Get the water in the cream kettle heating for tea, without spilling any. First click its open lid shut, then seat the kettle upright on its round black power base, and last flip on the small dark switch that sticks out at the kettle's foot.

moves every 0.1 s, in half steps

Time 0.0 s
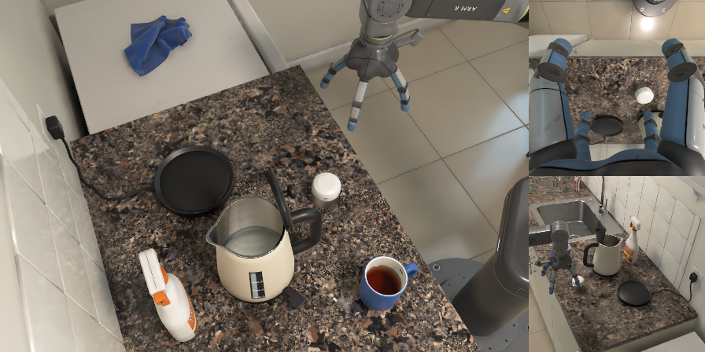C558 R546699421500600500462500407150t500414647i586500647m500586647r414500647e634659425

hold
Ri503500499r497500499
Ri511500495r489500495
Ri517500491r483500491
Ri520500489r480500489
hold
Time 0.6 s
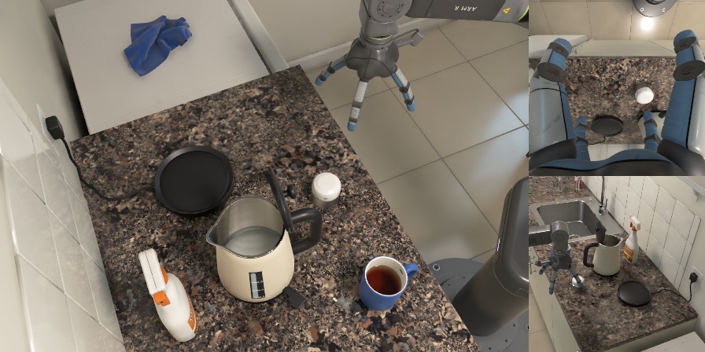C558 R546699421500600500462500407150t500414647i597500641m500586647r403500641e634659425

Ri513500491r487500491
Ri507500494r493500494
hold
Rt500501500i504500496r496500496
R496492493500498504500t500506500m500494500
R493480481499494512500t500511500m500489500
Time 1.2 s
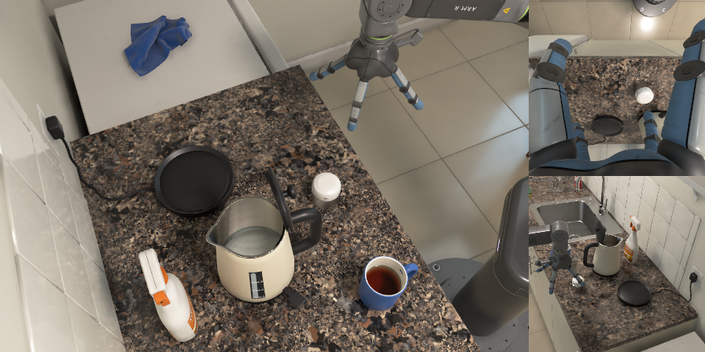C558 R546699421500600500462500407150t500416647i611500633m500585647r389500633e634659425

R487460464500488522500t500512500m500489500
R480444450500482531500t500510500m500490500
R474432439501476538500t500507500m500489500
R472426436500476540500t500505500m500489500
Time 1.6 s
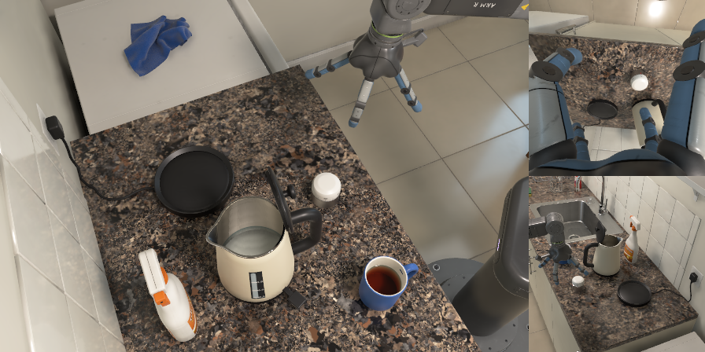C558 R542690414484599499471495404125t500429647i611500633m500571647r389500633e639655423

R472426434501476542500t500505500m500490500
R472426434499476543500t500506500m500491500
R472428434499474543500t500507500m500496500
R470432435498474541500t500508500m500496500
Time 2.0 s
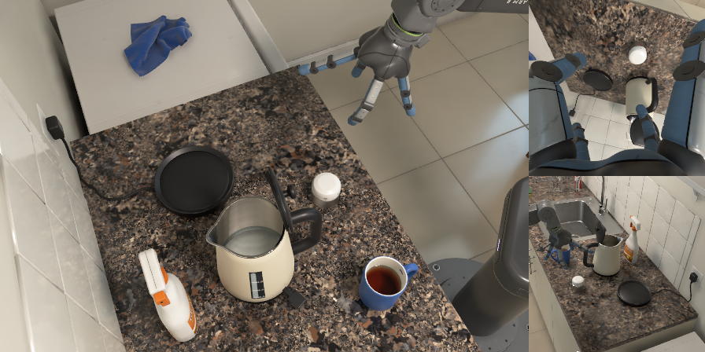C558 R537678403461592496487490401107t500436647i611500633m500560647r389500633e645652421

R468436436498476541500t500501500i504500497m500494500r496500497
R466442436500476540500t500512500i501500499m500475497r499500499
R463446434501476542500t500500499i504500497m500499500r496500497
R456448430500476540500m500502500
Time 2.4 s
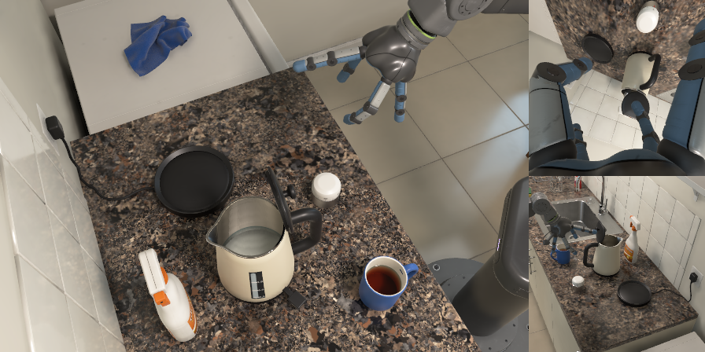C558 R530667392442581489504489401084t500445647i612500631m500545646r388500631e648651422

R447450421498476541500t500497500m500512501
R439454414498476541500
R432460409498476541500i502500498r498500498
R428466409499476543500t500501500
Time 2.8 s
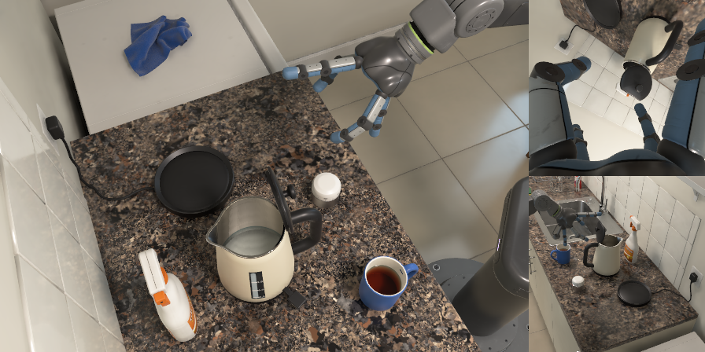C558 R520659378427565479520491402098t500442647i613500631m500557647r387500631e645652422

R427472411500476540500
R430476414500478540500
R439480427499480534500
R455484444500486527500
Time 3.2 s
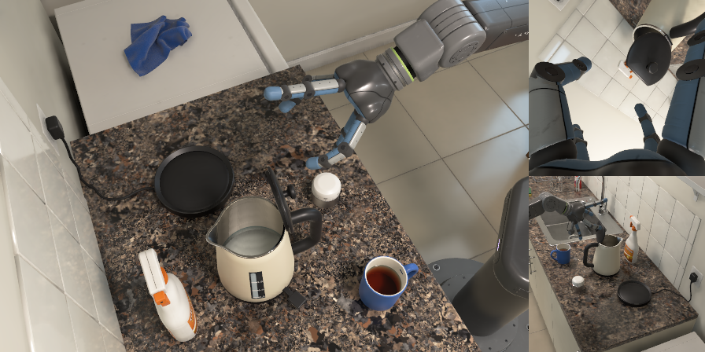C558 R508654363418547469534497406098t500443647i613500631m500557647r387500631e638654420

R470490466499490516500
R487494482500496509500
hold
hold
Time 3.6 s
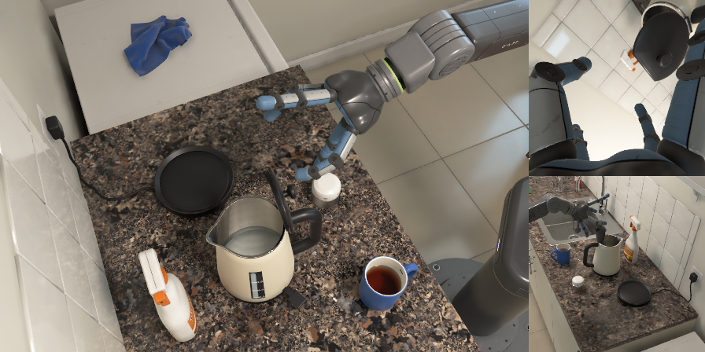C558 R504652359416541465538500408098t500443647i613500631m500557647r387500631e635655420

hold
R483500493t500496500m500504500
R461498484499500503500t500491500m500510500
R429498470497500504500t500486500m500515500
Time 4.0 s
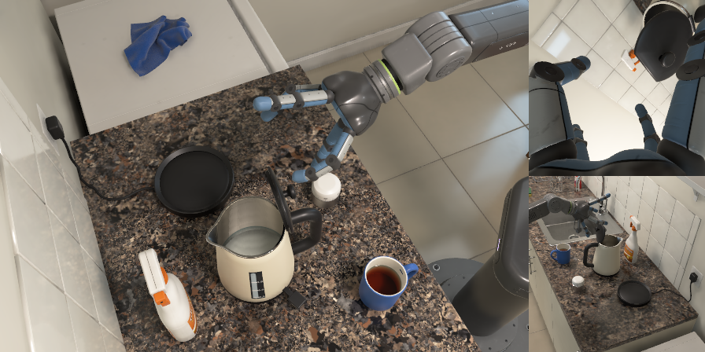C558 R502652358416541465538500407105t500439647i613500631m500560647r387500631e633656419

R408496463498500505500t500483500m500518500
R392500458t500485500m500515499
R385506457499500503500m500509499
R386526459
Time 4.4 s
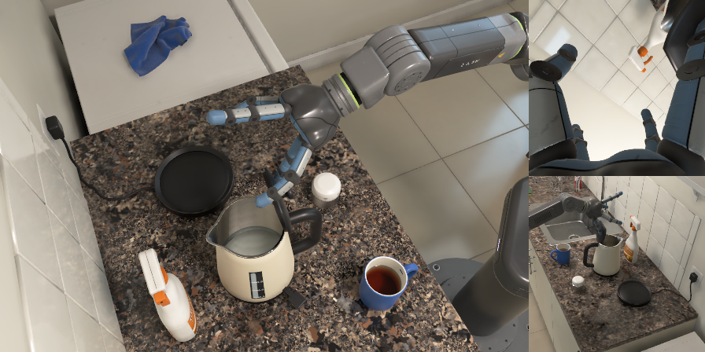C558 R486652351415539465538500408142t500421647i613500630m500578647r387500631e616661409

R395548463
R416564470t500501500
R438568479
R462560487
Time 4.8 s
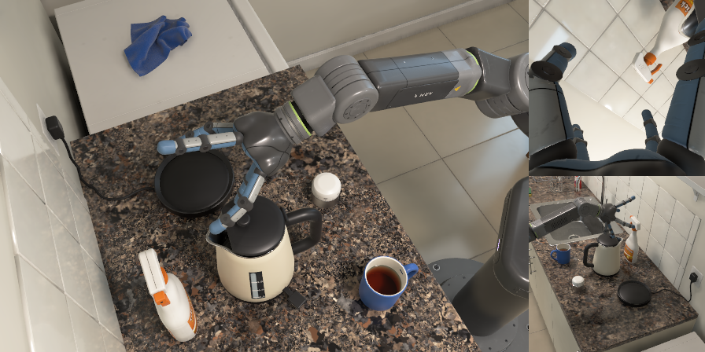C558 R470661346415539465538500408143t500420647i613500630m500579647r387500631e603671398

R479548495
R493540499
R497534499i502500499
R497532499i502500498
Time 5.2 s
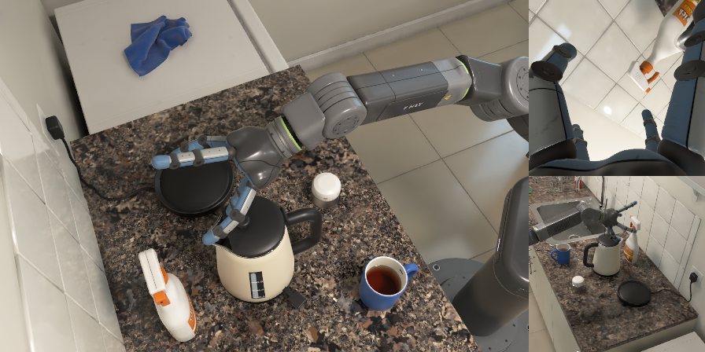C558 R468667345415539465538500408142t500421647i610500634m500579647r387500631e602672399

Ri506500495
R496518500499500503500i510500491
Ri514500488
Ri516500487
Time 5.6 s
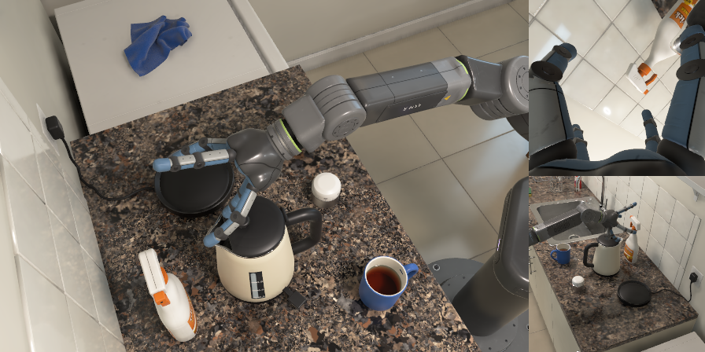C558 R468668345415539465538500408142t500421647i602500638m500579647r387500631e602672400

hold
R497514499i517500486
R497518499
R497520499i518500485
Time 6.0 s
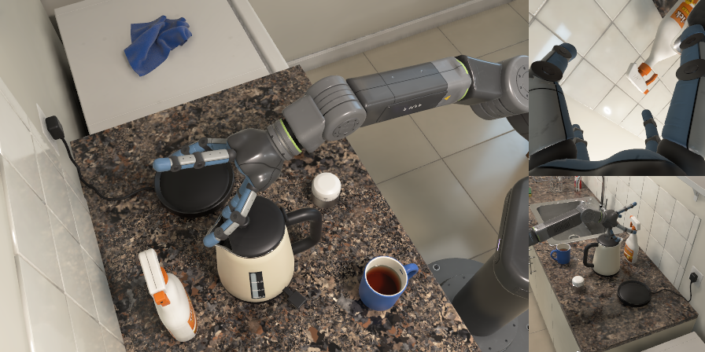C558 R468668345415539465538500408142t500421647i603500638m500579647r387500631e602672400

R496520500i520500482
Ri522500480
Ri524500479
Ri525500476
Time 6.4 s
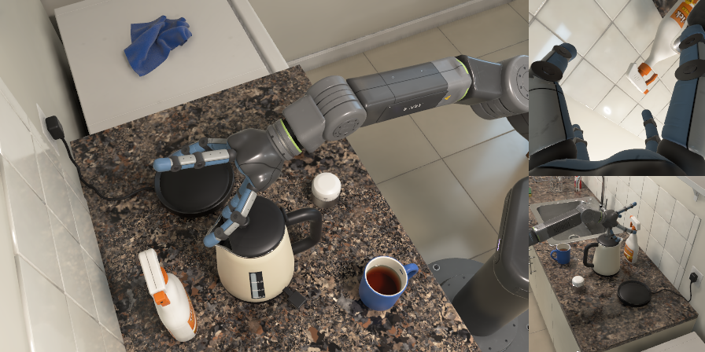C558 R468668345415539465538500408142t500421647i603500638m500579647r387500630e602672400

Ri524501477
R497518499i526501475
R505508502i526501474
R515494504i527501472
